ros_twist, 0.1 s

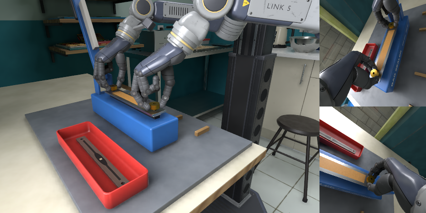R 503 -101 115, 0 1 -100, 99 -16 0, 18, tips 14 30 124, 24 63 125, 6 62 125, -10 41 58, -22 40 53. L 501 100 115, 0 1 -100, -73 68 0, 17, tips 16 -30 124, 23 -61 126, 6 -62 125, -10 -40 58, -21 -40 52. Base. Camera 772 451 286, -59 -72 -38, -77 64 -1

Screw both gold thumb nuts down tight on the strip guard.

right_twist: {linear: {x: 0.000, y: 0.000, z: 0.000}, angular: {x: 0.02, y: -0.02, z: -1.62}}
right_gripper: {position: 0.002}
right_thumb: {thumb_x: 0.000, thumb_y: 0.000, thumb_z: 0.000}
right_index: {index_x: 0.000, index_y: 0.000, index_z: 0.000}
right_middle: {middle_x: 0.000, middle_y: 0.000, middle_z: 0.000}
right_ring: {ring_x: 0.001, ring_y: 0.007, ring_z: -0.012}
right_little: {little_x: 0.000, little_y: 0.000, little_z: 0.000}
left_twist: {linear: {x: 0.002, y: 0.003, z: -0.002}, angular: {x: 0.01, y: 0.04, z: -1.61}}
left_gripper: {position: 0.003}
left_thumb: {thumb_x: 0.000, thumb_y: 0.000, thumb_z: 0.000}
left_index: {index_x: 0.000, index_y: 0.000, index_z: 0.000}
left_middle: {middle_x: 0.000, middle_y: 0.000, middle_z: 0.000}
left_ring: {ring_x: 0.000, ring_y: 0.000, ring_z: 0.000}
left_little: {little_x: -0.005, little_y: -0.011, little_z: -0.008}
cmd_vel: {linear: {x: 0.000, y: 0.000}, angular: {z: 0.00}}
